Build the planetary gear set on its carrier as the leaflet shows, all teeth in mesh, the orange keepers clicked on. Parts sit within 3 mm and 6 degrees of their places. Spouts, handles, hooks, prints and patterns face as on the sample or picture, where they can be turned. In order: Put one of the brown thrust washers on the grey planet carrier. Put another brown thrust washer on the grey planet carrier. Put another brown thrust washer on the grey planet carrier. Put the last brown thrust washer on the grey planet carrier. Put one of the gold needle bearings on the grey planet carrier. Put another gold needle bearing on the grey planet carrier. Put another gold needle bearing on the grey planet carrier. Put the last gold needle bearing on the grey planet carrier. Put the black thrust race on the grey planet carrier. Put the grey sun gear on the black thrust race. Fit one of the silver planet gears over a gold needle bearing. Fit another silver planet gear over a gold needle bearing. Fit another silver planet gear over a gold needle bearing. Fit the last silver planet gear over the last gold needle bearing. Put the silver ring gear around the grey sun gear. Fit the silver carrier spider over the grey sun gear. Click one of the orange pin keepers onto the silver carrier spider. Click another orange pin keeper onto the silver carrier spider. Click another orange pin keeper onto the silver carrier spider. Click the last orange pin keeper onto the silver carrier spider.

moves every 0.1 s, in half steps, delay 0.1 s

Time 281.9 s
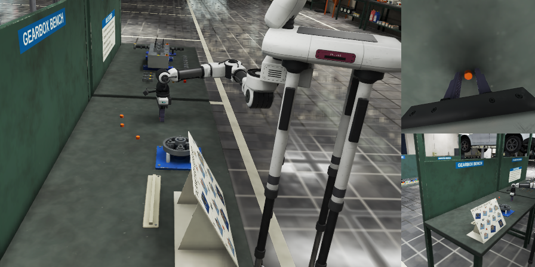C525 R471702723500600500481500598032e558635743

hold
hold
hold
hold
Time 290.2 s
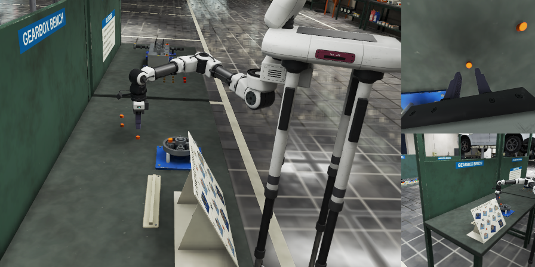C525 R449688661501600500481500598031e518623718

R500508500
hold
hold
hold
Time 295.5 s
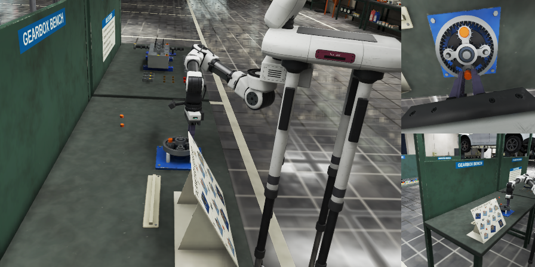C525 R509679619501600501481499598016e513611708

R498510501
R498514501
R500518500
R500520500
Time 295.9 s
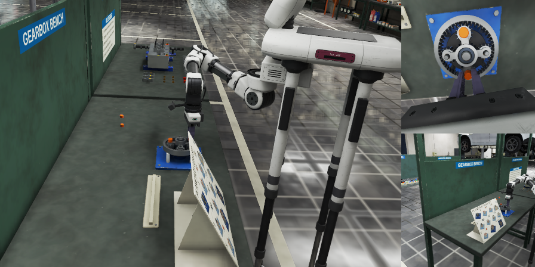C525 R509680619501600501481499598016e513612708

R500524500
R500526500
R500526500498500501500
R500530500
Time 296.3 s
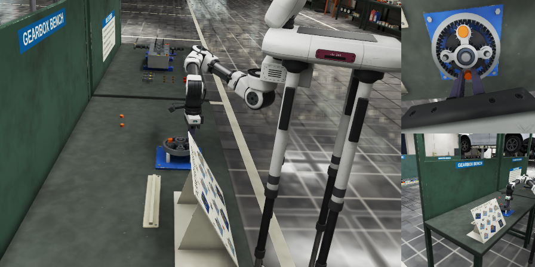C525 R509682619500600501481499598016e512613708

R500532500
R500534500
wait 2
R500522500
R500512500
R500504500
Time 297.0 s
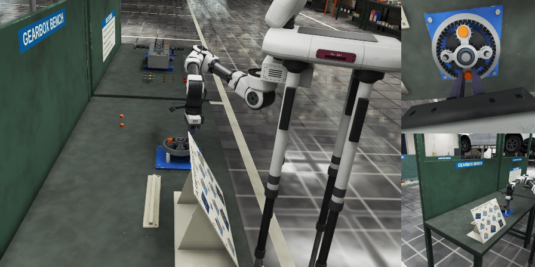C525 R509683619500600500481500598016e512613708

R500500500
R500498500
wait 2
R500498500500500500510
R500498500500500500506
hold
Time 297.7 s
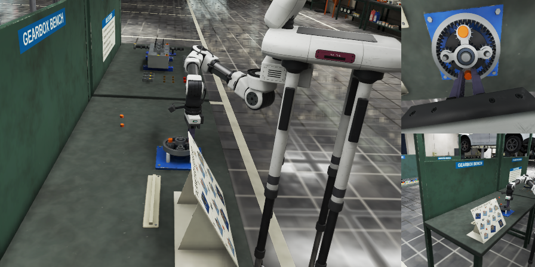C525 R509683619500600500481500598016e512613708

hold
hold
hold
R497490502
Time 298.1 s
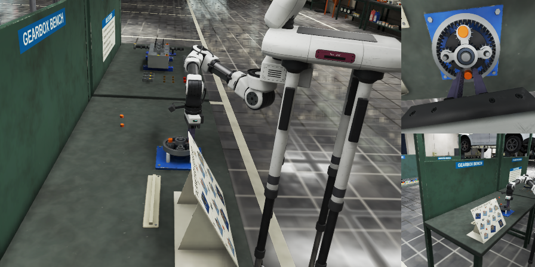C525 R509682619500600500481500598022e512613708

R494472505
R474464522
R447470549500496500500
R421482571500494500509
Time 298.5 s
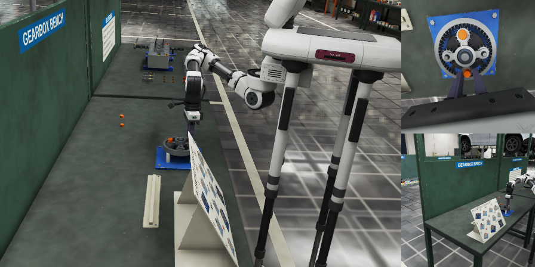C525 R507678620500600500481500598022e514611710

R412492580500492500500
R411498581502492499500e531528542
R411502581503492500500
R410502580501492502500
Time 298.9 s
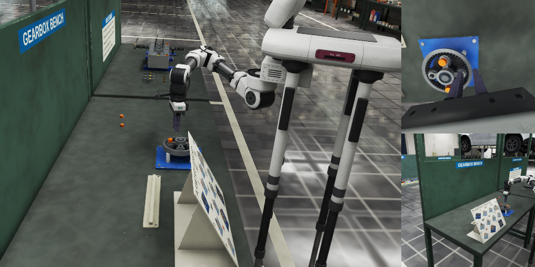C525 R491675635501600500476500597023e522615720

R411500578501492502500
R412500580500492500500
R412500580500492500500
R411502581501494502500
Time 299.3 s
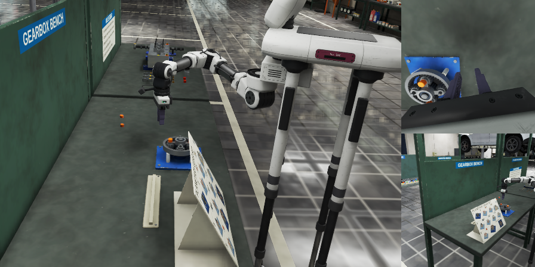C525 R473675651501600500471500596031e526619724

R410500580501494502500
R411500578501492502500
R411500578500492500500
R411504578501492502500
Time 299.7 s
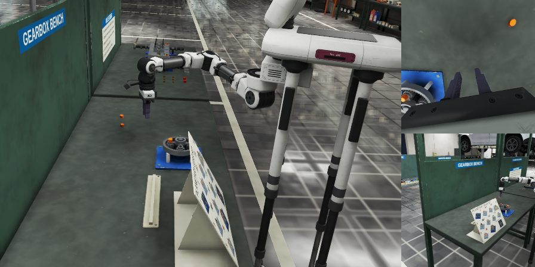C525 R455675667501600500466501594031e525621724

R411508578501492502500
R413514577501492502500
R414522576500492500500
R424538566501492502500
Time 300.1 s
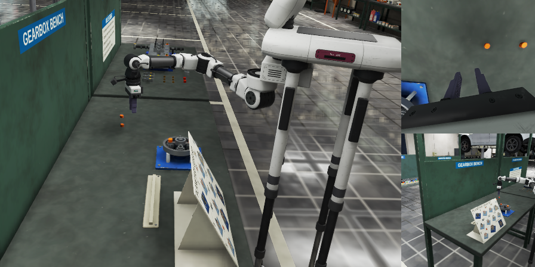C525 R438677683501600500461501592031e519624720

R440554550501494502500
R461556531501496502500
R481546511
R494530502
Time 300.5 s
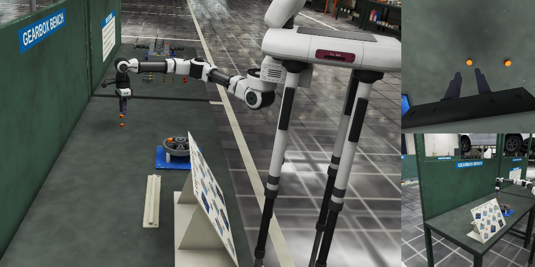C525 R425686694501600499457501590031e513630714

R499518498
R499510498
hold
hold
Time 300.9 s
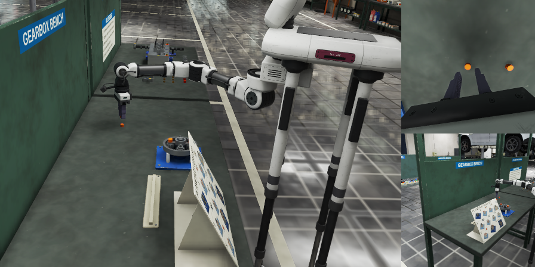C525 R425690694501600500457501590031e512632714

hold
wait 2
R501514502
R503532500
R503548500
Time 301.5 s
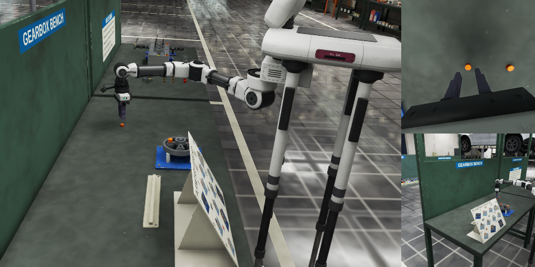C525 R425691694500600500457500590031e512632714

R502552499
R500546500
R500532500
R500518500
